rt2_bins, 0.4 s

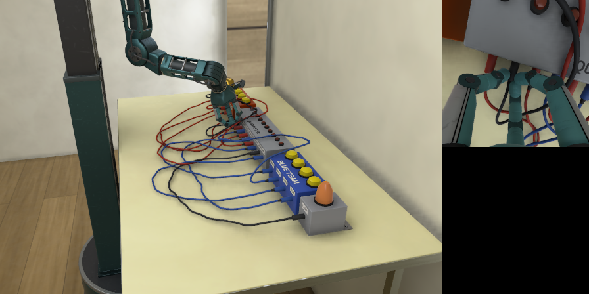R 373 -77 827, 30 1 -95, -20 -98 -7, 5, tips 0 -18 152, 6 4 149, -6 3 149. Base. Camera 10 -1398 1417, 21 87 -45, 97 -24 -1

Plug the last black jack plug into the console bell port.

0 130 129 126 129 136 127 212 128 128 128 128 128 128 128 128 128 128 128 128
